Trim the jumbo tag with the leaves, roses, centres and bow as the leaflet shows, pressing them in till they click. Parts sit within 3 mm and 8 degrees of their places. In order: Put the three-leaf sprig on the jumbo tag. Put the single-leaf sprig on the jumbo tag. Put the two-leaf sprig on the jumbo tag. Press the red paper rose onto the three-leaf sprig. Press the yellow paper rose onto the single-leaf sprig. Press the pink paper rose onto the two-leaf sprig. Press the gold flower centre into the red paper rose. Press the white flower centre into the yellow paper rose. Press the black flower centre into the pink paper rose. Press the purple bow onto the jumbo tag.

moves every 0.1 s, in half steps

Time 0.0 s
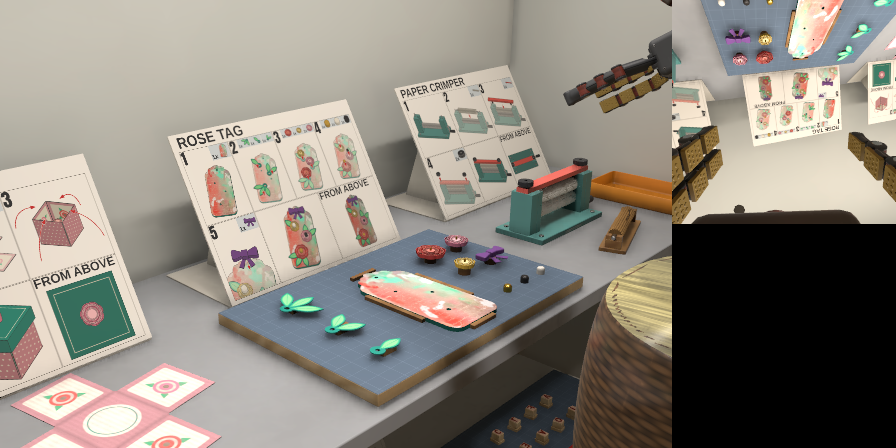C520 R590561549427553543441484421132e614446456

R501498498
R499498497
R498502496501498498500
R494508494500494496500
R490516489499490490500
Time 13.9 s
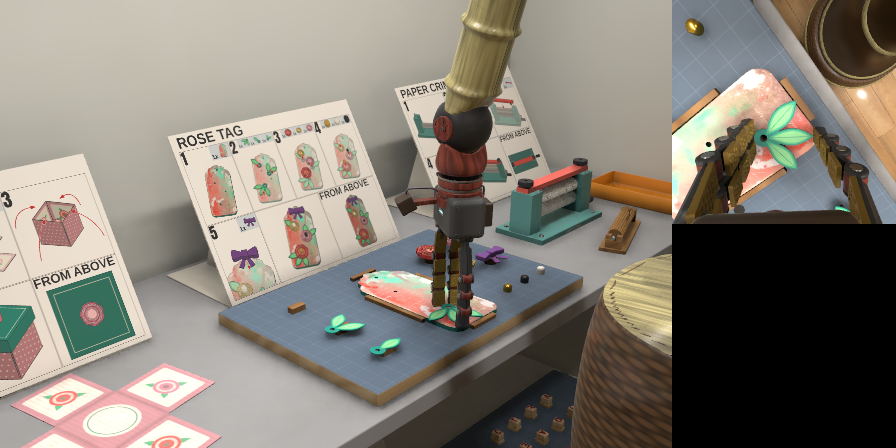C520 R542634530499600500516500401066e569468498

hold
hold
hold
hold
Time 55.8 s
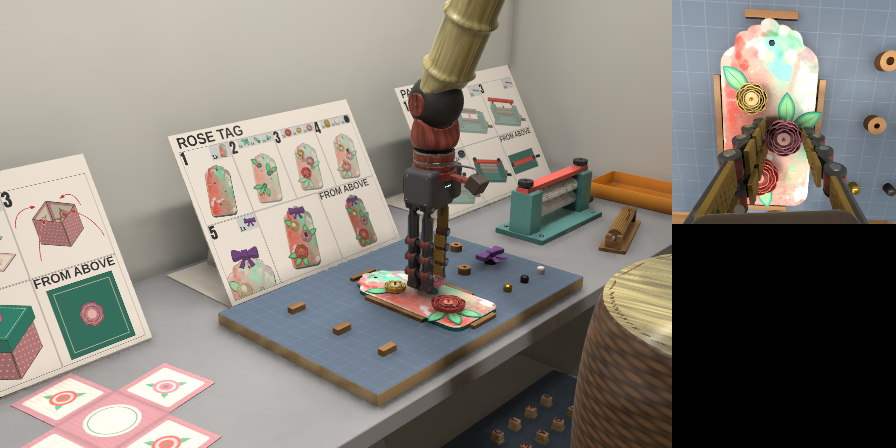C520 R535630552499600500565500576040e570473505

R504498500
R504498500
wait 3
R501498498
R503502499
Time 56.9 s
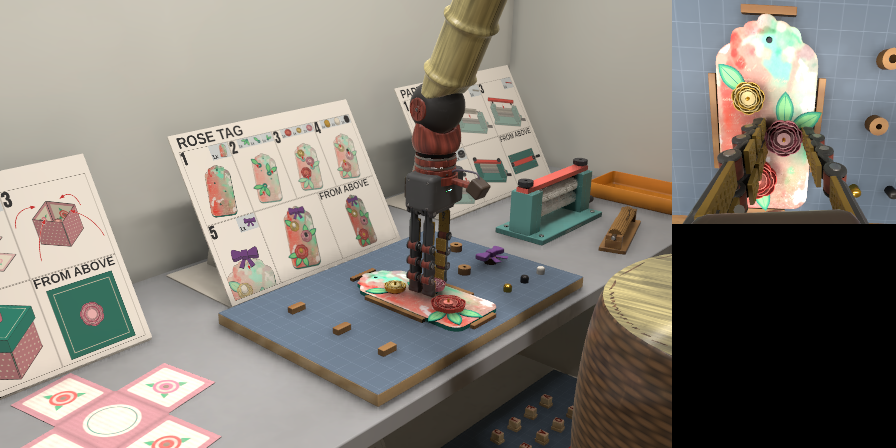C520 R536632552499600500565500576040e569474506

R501504498
R503504499
R503506499
hold
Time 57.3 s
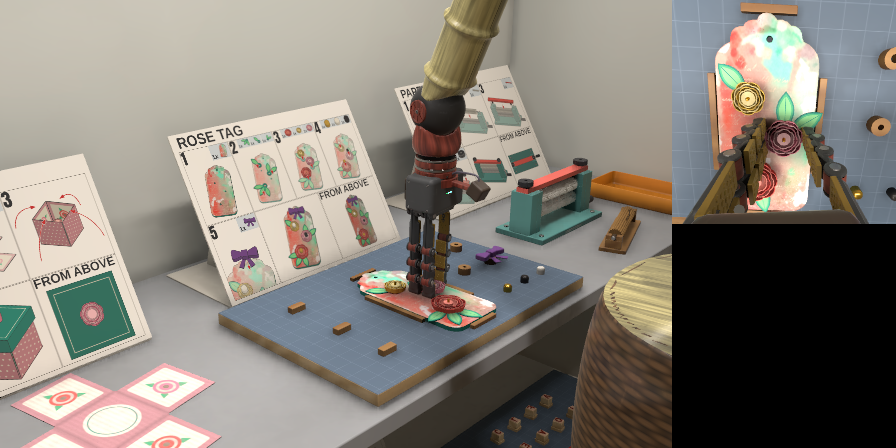C520 R536633552499600501565500576040e569474506

hold
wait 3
R503500499500500500510
R503496499
hold
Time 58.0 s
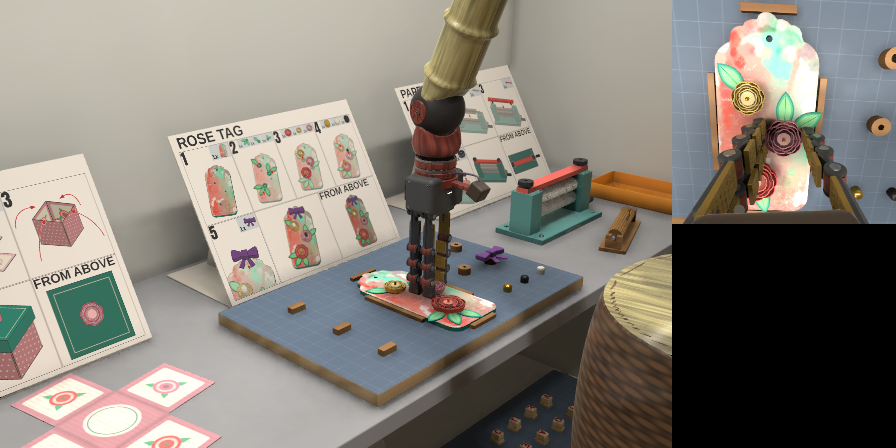C520 R536633552499600500565500576040e569474506

hold
hold
R501496498
hold
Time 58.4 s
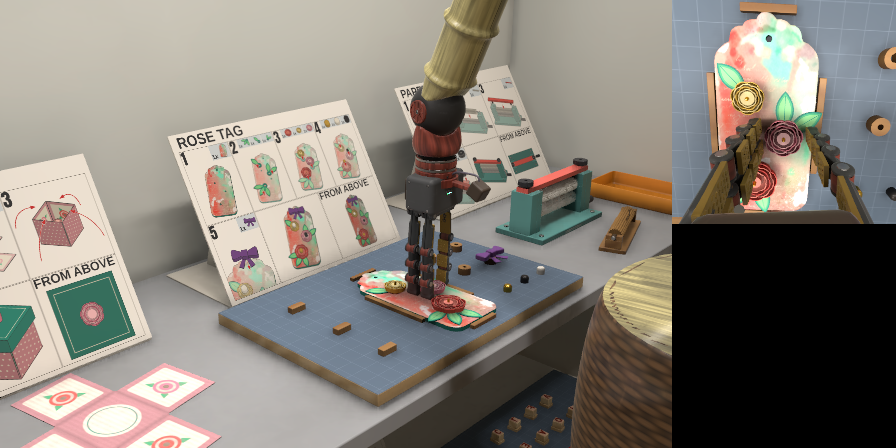C520 R536633552499600500565500576050e569474506

hold
hold
R503486499500500500476
R504474500
R519458503
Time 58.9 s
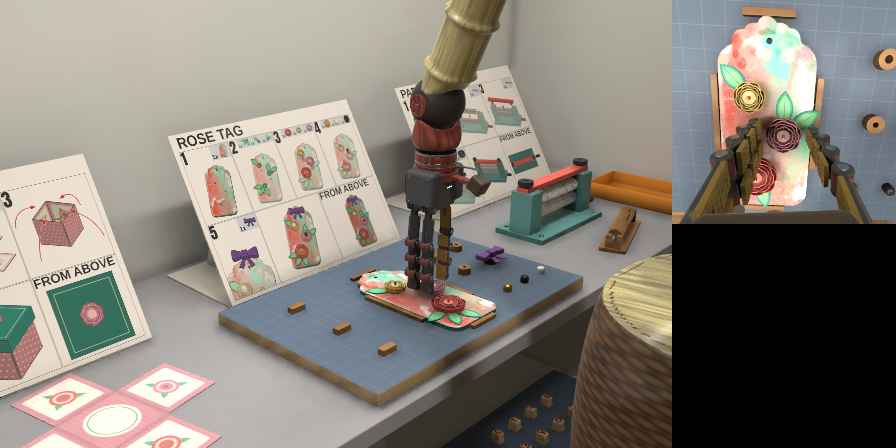C520 R536630552499600501565500576050e570473505

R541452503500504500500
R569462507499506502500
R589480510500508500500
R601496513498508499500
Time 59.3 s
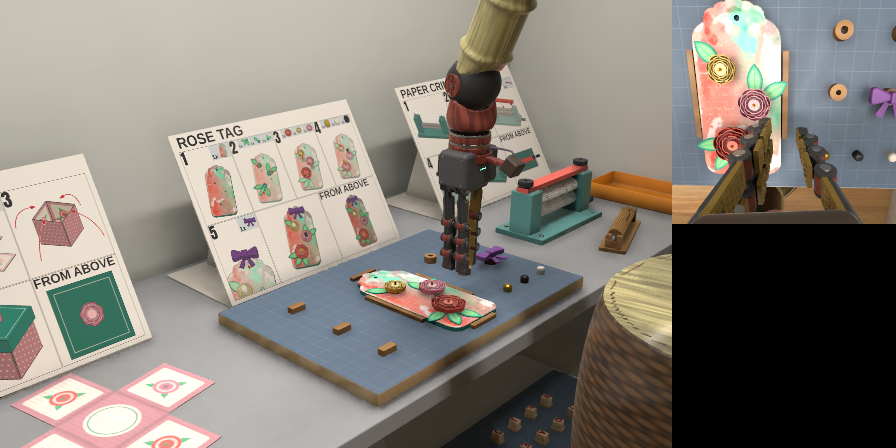C520 R551623553498600501568500573026e579467503

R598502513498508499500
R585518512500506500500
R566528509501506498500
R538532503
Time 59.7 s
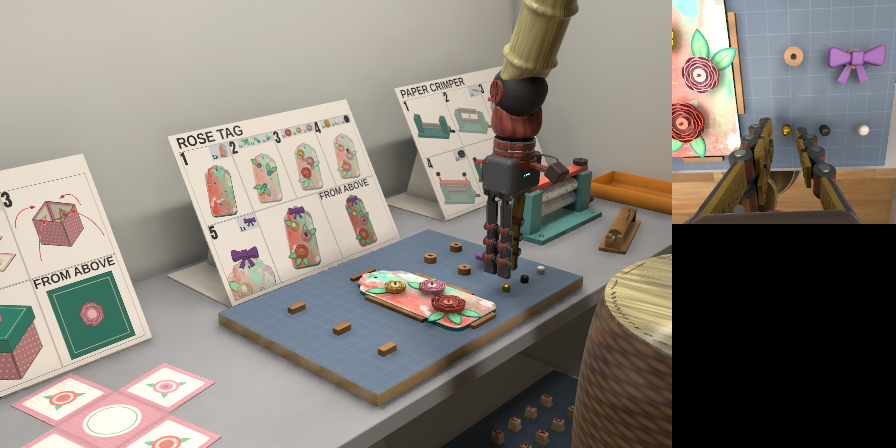C520 R567628556498600500571501570026e587467506

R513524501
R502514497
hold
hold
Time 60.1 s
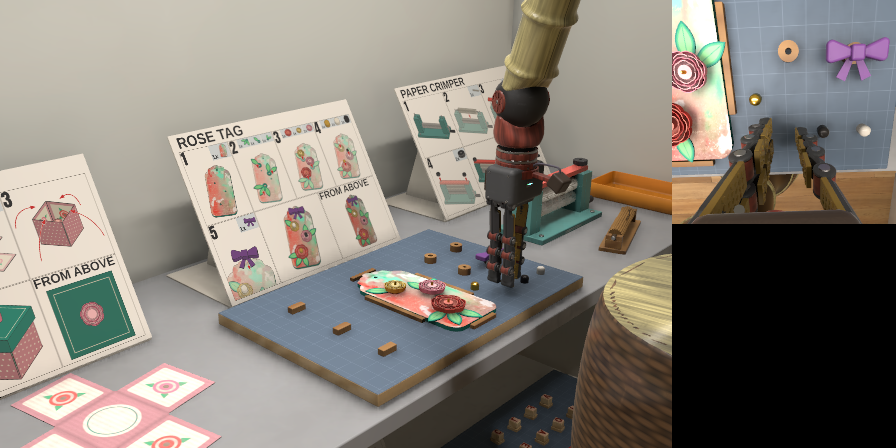C520 R568631556499600500571501570026e587470508

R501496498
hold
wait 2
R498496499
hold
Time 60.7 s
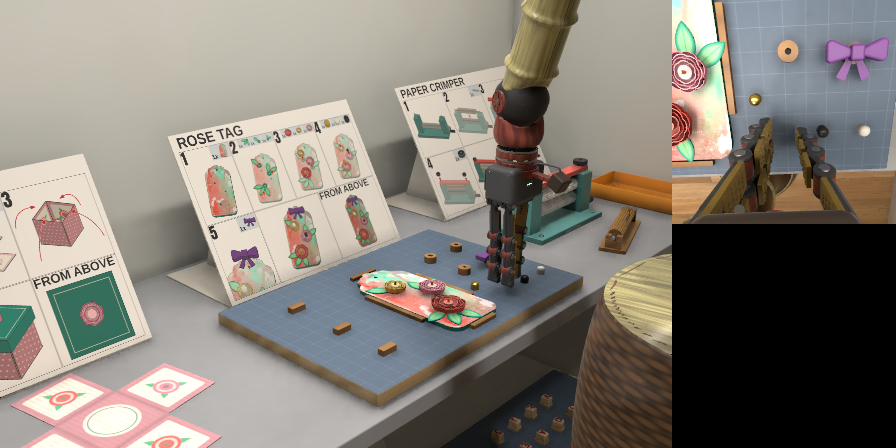C520 R568631556499600500571500570026e587470508

hold
hold
R501486498
R499474497500498500500
R494466498500482500500
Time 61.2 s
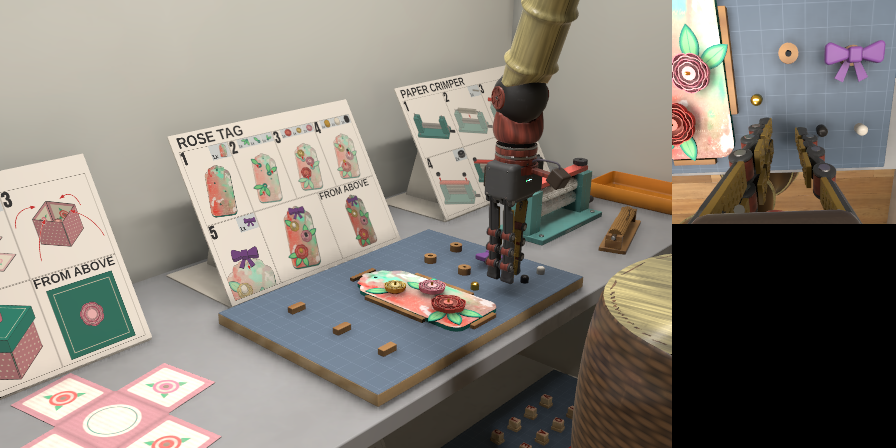C520 R568628556499600501571500570026e588468507

R488470500500464500500
R486478503500442500500
R484486502500426500500
R483490501500418500500
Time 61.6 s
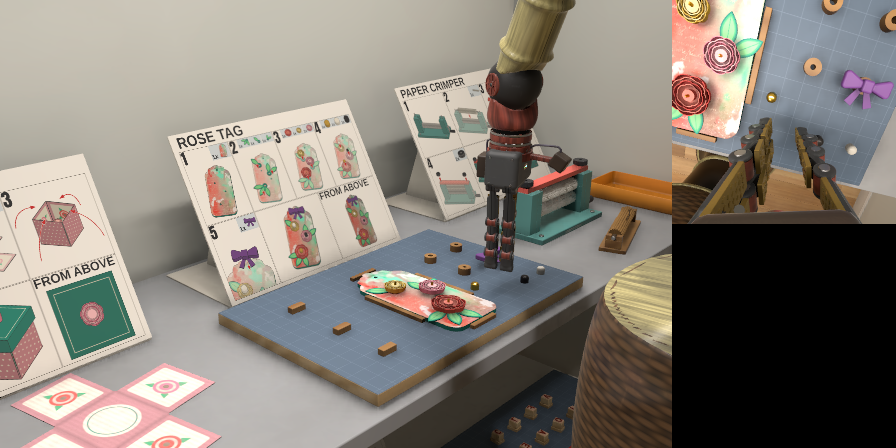C520 R565624556499600500540500592026e587466505

R480492501502416501500
R480496501502414501500
R480498501500412500500
R480498501500412500500
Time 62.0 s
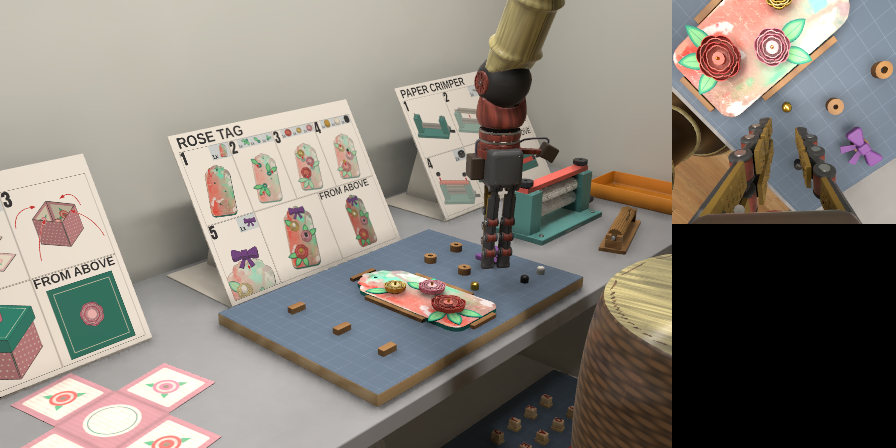C520 R560624557499600500480500598026e585467505

R480498501502414501500
R483502501502416501500
R484506499502420501500
R486514500500434500500
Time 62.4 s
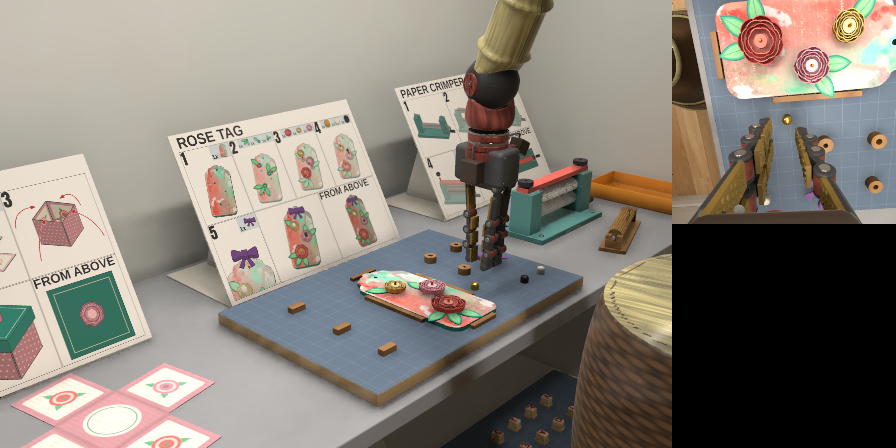C520 R556625558499600501428499569026e583468505

R487520501500452500500
R493524500500474500500
R497524498502490501500
R501514498
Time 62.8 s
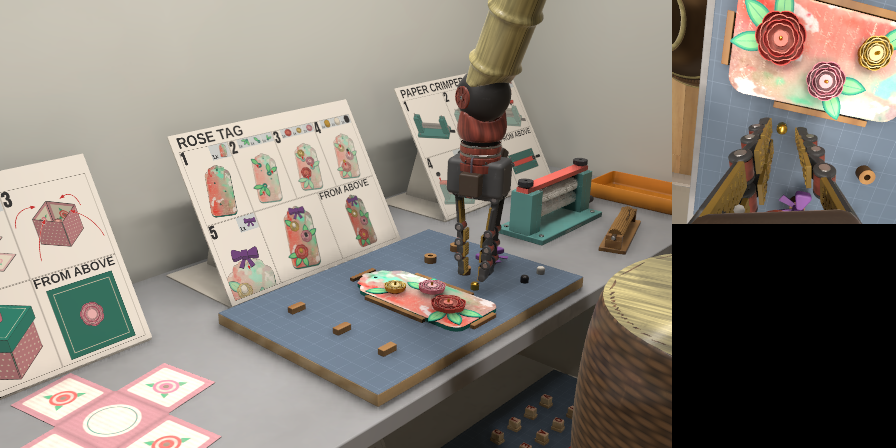C520 R554630558499600500414499550026e580471508

R501502498
hold
hold
R501506498
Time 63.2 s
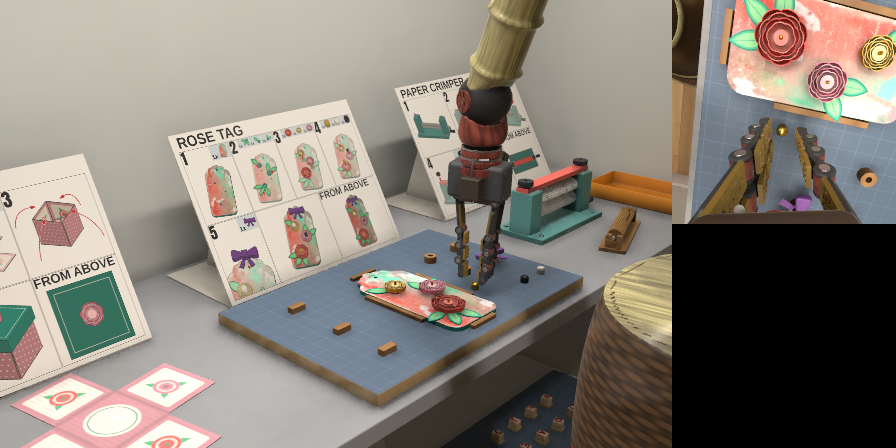C520 R554631558499600501414499550026e580472508

R501514498
R502520497
R501518498500500500500
R502510497
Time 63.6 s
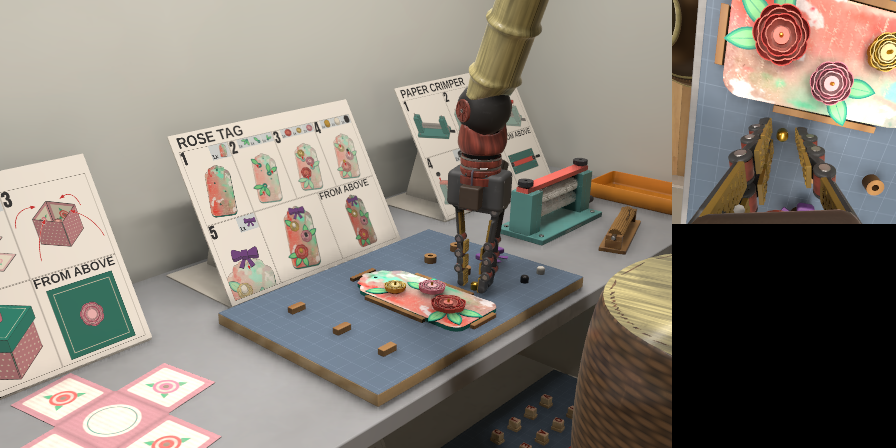C520 R554635558499600501414499551026e579474511

hold
hold
hold
hold
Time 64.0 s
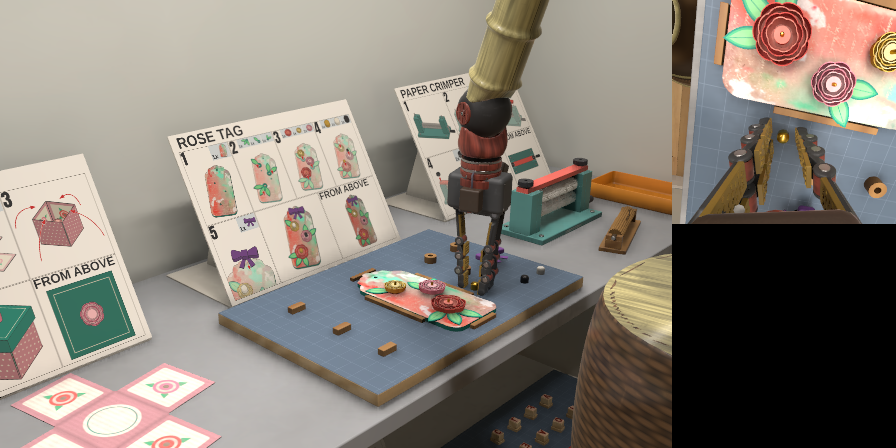C520 R555635558499600501414499551026e579475511

hold
R501498498500500500474
hold
hold
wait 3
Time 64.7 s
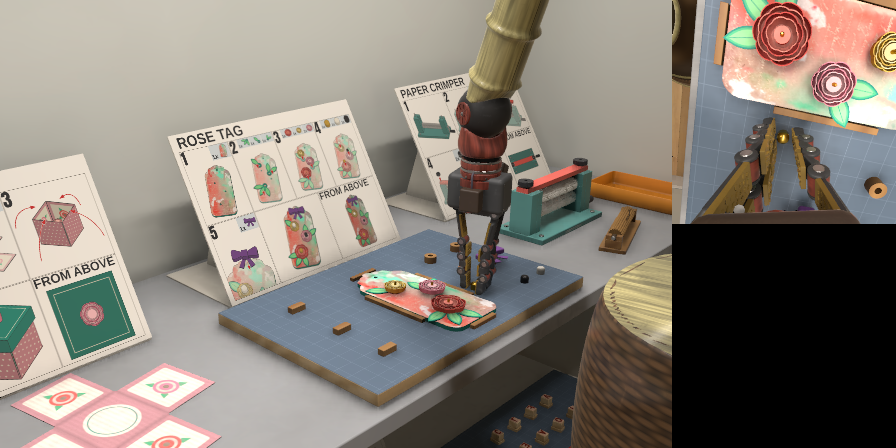C520 R555635558499600501414499551018e579475511

hold
hold
hold
hold
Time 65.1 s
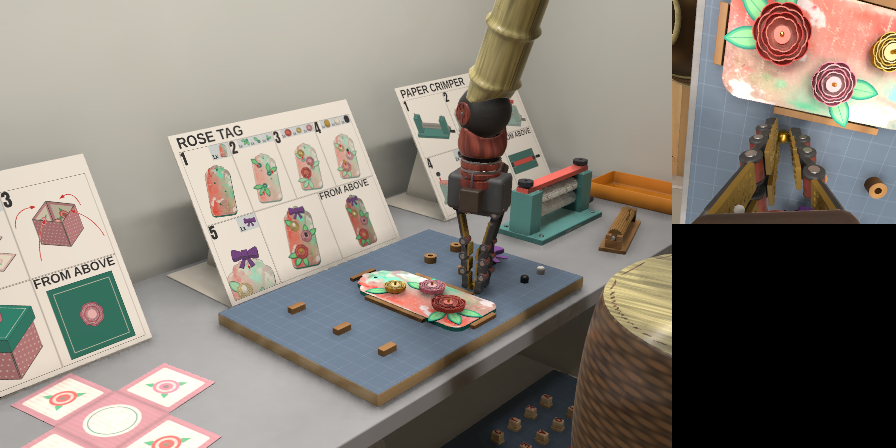C520 R555635558499600501414499551012e579475511

R501492498
R501482498
R499466497
R499450494
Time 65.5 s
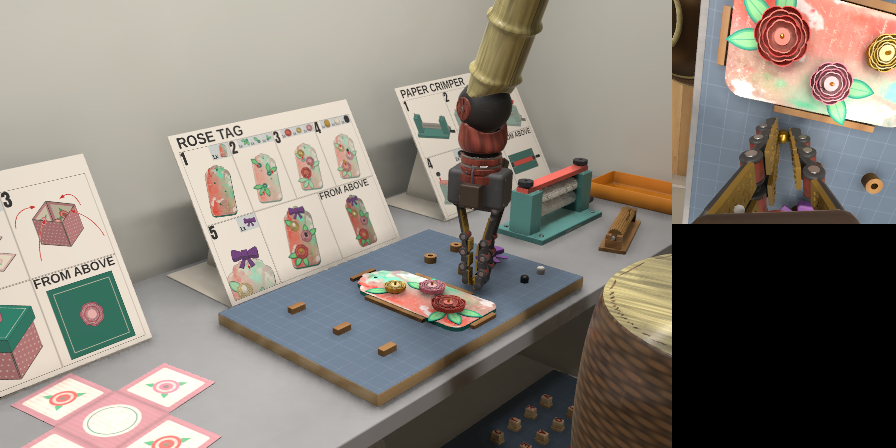C520 R554632558499600501414499551012e580472509

R490444482
R475450458
R460468436
R453486422
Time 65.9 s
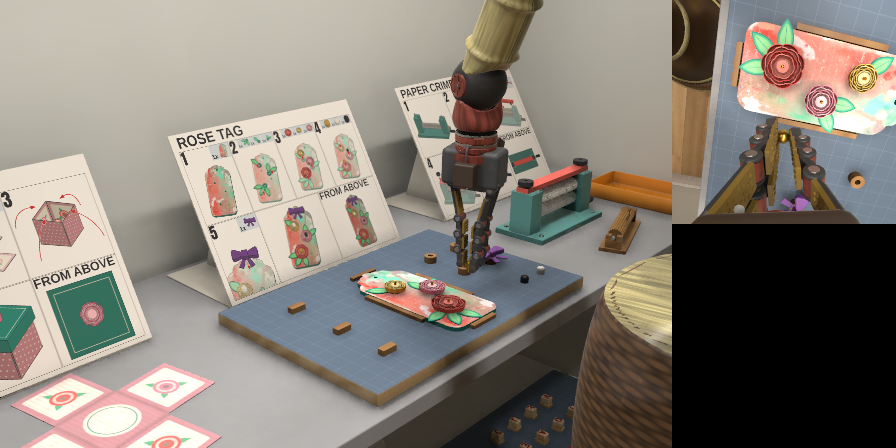C520 R550623550499600501414499551012e580466500

R453502425
R460512434
R472518451
R486520474
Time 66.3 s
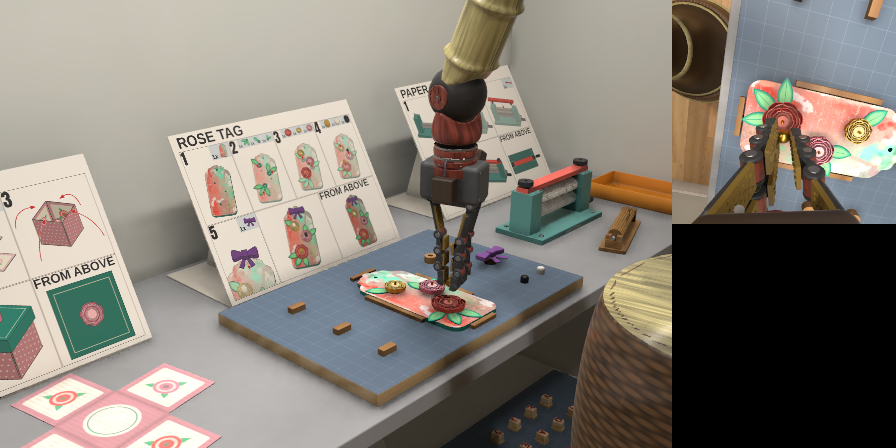C520 R541625537500600501414499551012e574465494

R498516492
R503508499
hold
hold
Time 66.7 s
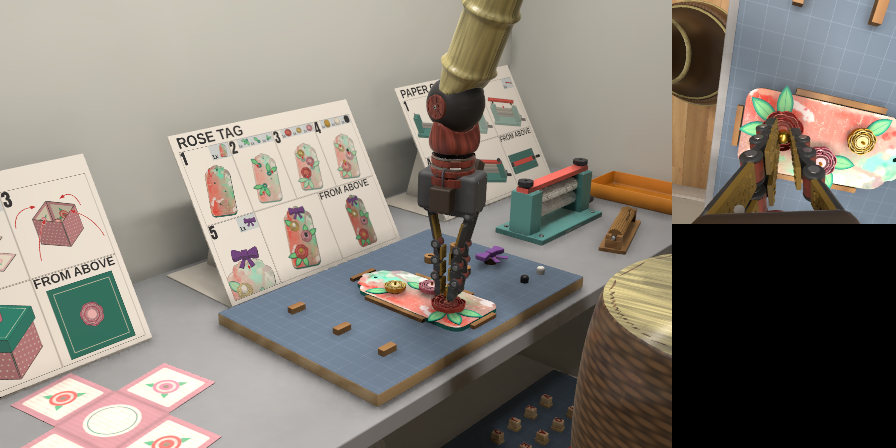C520 R540628536499600500414499551012e573467495

hold
hold
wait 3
R504500500
R504504500
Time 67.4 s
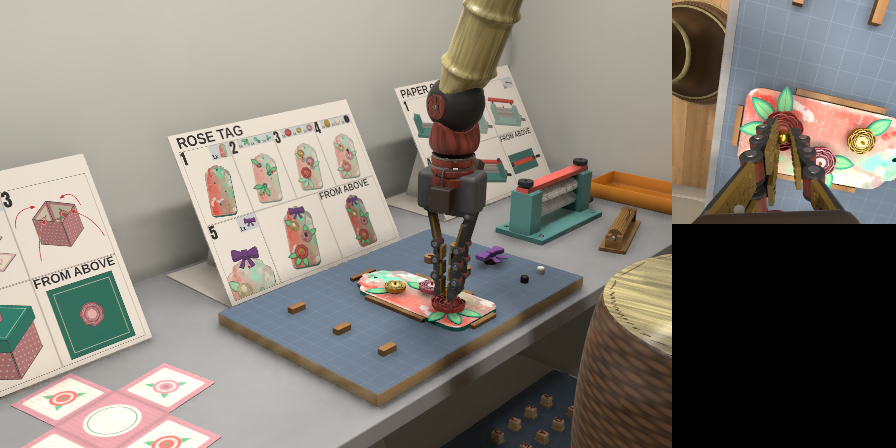C520 R540628536499600501414499551012e573467495

R504508500
R503508499
R503508499
R501508498
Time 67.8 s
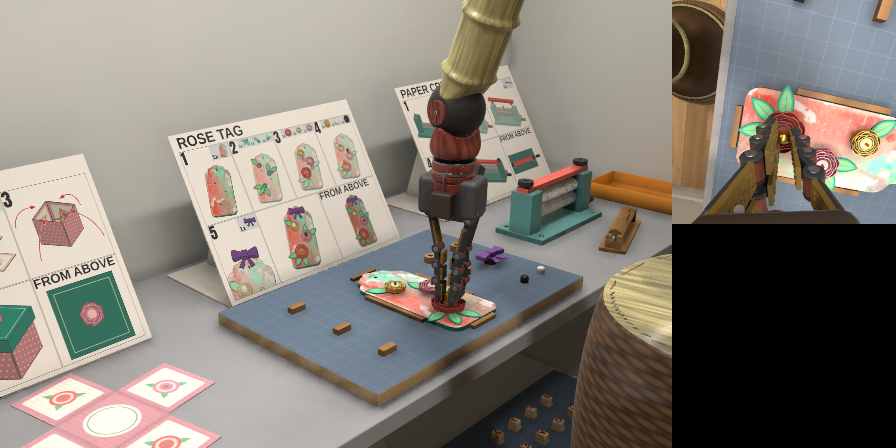C520 R541630536499600500414499551012e572468497

R501508498
R503508499
hold
hold
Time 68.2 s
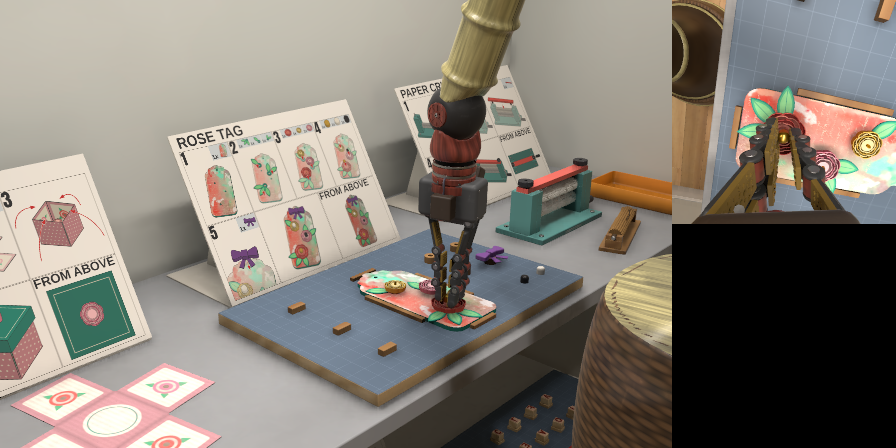C520 R541630536499600501414499551012e572469497

R503510499
hold
hold
hold
R503502499500500500510
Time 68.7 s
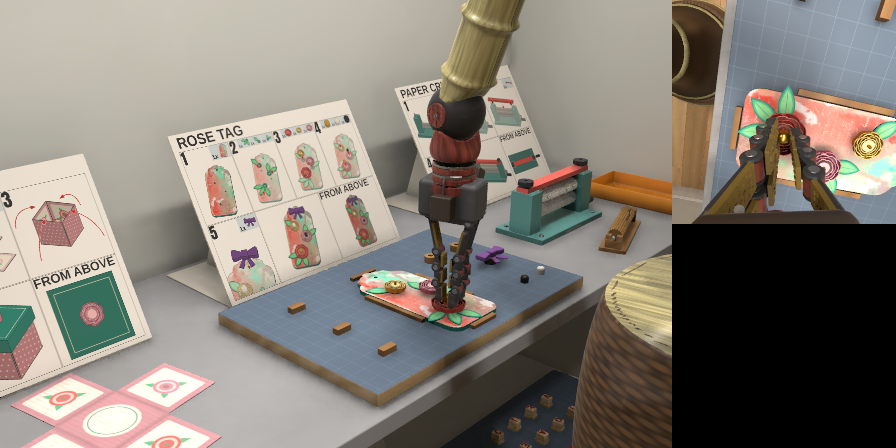C520 R541631536499600500414499551012e572469497

R503498499500500500509
R503496499
hold
hold
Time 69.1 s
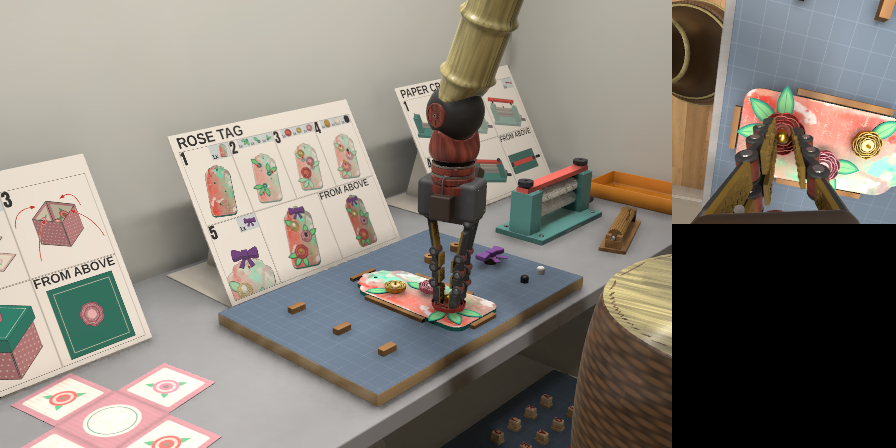C520 R540631536499600500414499551021e572469497

hold
hold
hold
hold
hold
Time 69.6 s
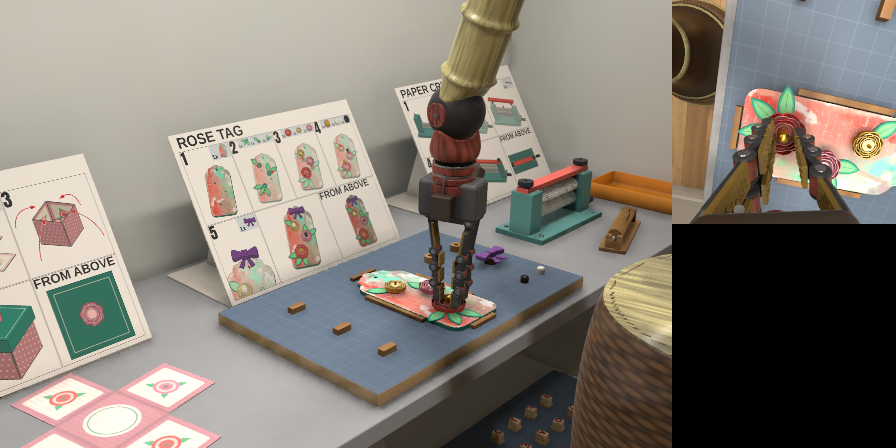C520 R541630536499600500414499551021e572469497

R503486499500500500505
R506474502500502500500
R516468512500514500500
R530470524499530502500
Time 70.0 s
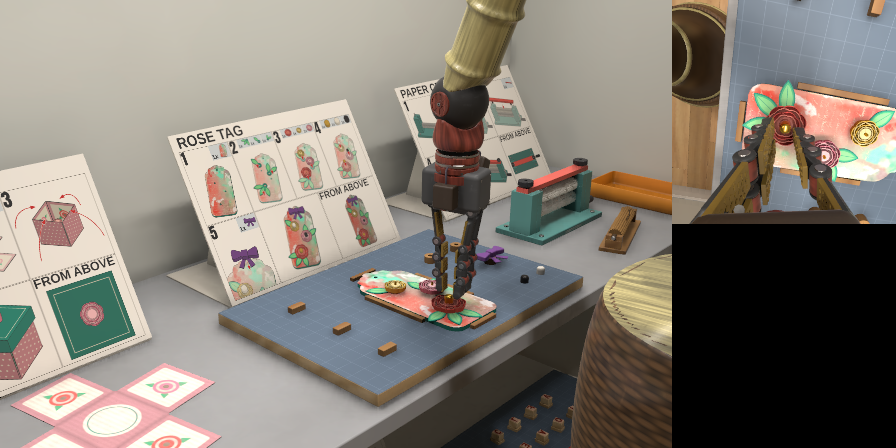C520 R543626537499600500417499556022e574466495

R548478540499554502500
R563488550500574500500
R572494558500586500500
R576494563498590499500
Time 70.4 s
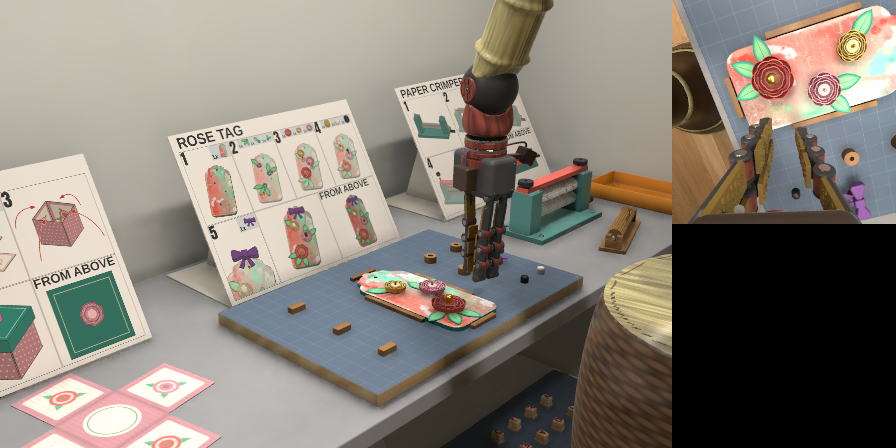C520 R555624548498600500457499590026e582465499

R578494564499590497500
R576498563499588497500
R576500563501588498500
R576500563501590498500
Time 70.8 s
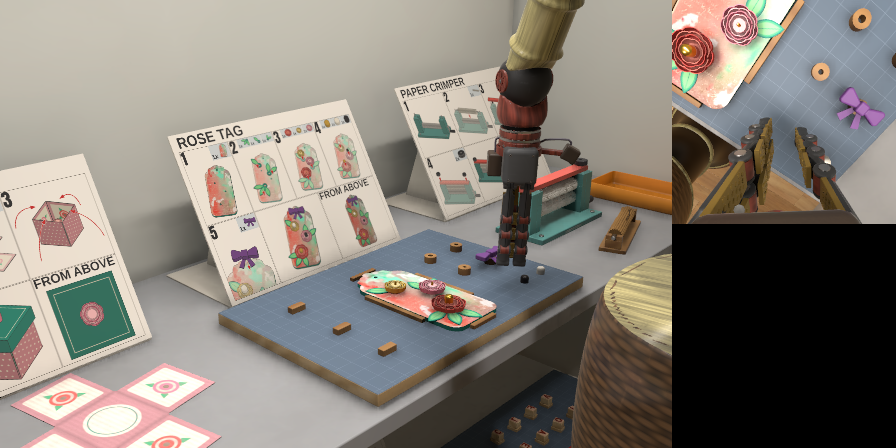C520 R571624561498600500519501598026e590466506

R574502559499588497500
R569504556499584497500
R555514545501566498500
R537522531501544498500
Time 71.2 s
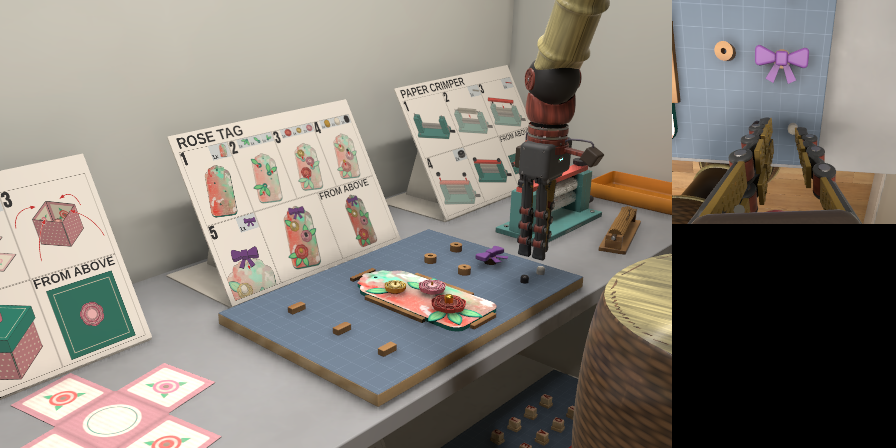C520 R584627572498600499567502575026e597470513

R519526515501522498500
R507524504
R501512498
hold
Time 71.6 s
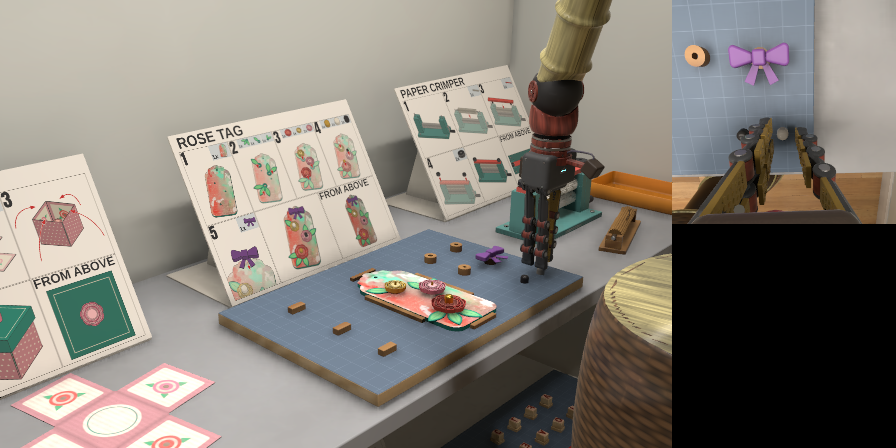C520 R586631574499600500571501570026e598474517

hold
R499498497
hold
R499502497
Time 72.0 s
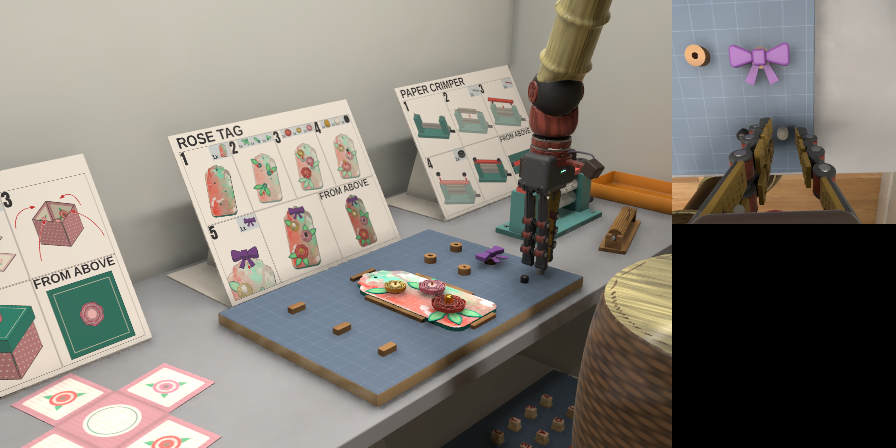C520 R586631574499600500571501570026e597474517

R500508496
R502516494
R502518494
R500512496
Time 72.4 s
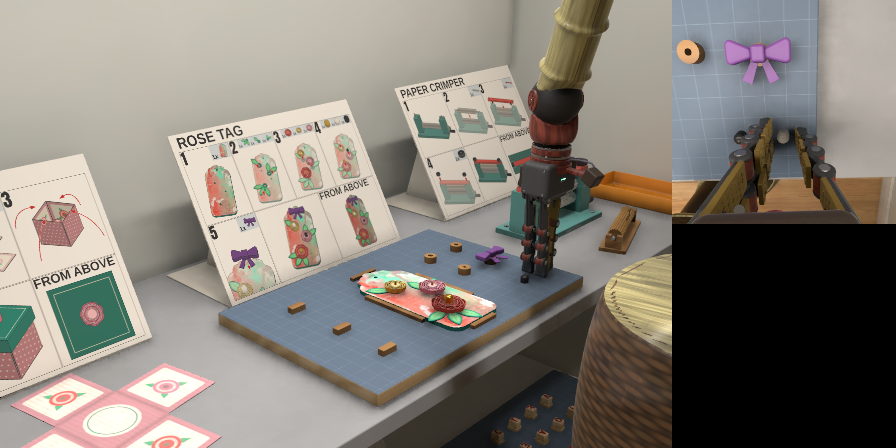C520 R586635573499600500571501571026e597476519

R499504497
hold
hold
R499498497500500500474
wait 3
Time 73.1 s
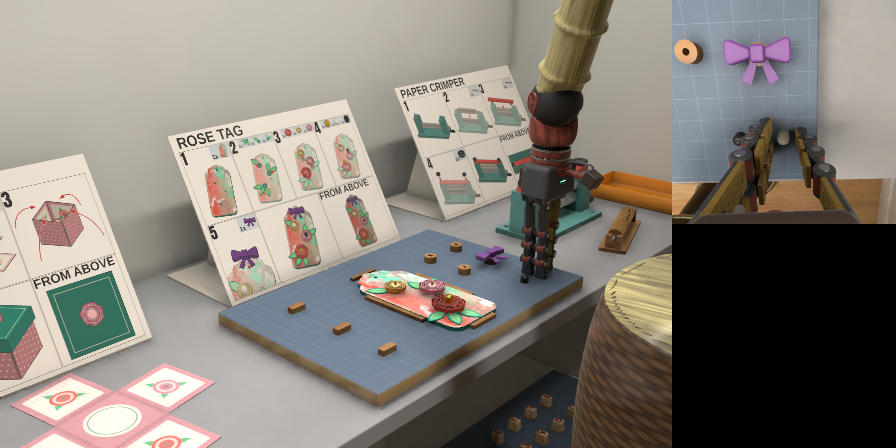C520 R586635573499600500571501570026e597476520

hold
hold
hold
hold
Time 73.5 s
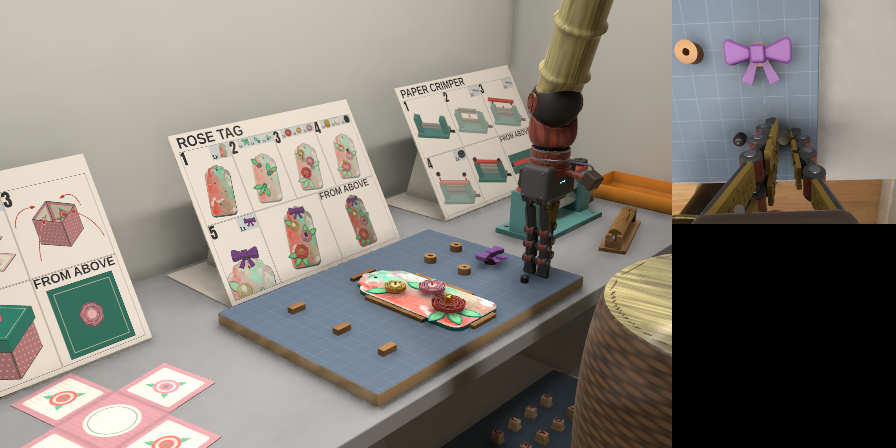C520 R586635573499600500571501571012e597476520

hold
hold
R499490497
R499478497
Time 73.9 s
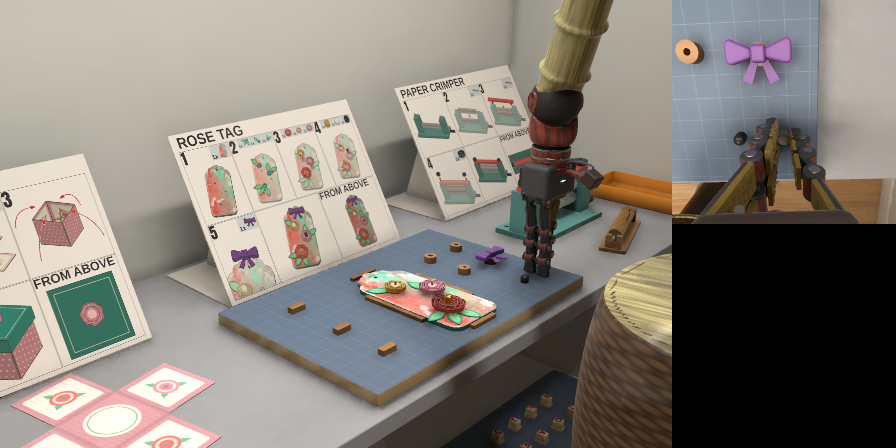C520 R586635573499600500571501570012e597476519

R496460495
R490442494503500499500
R465442487
R434458477
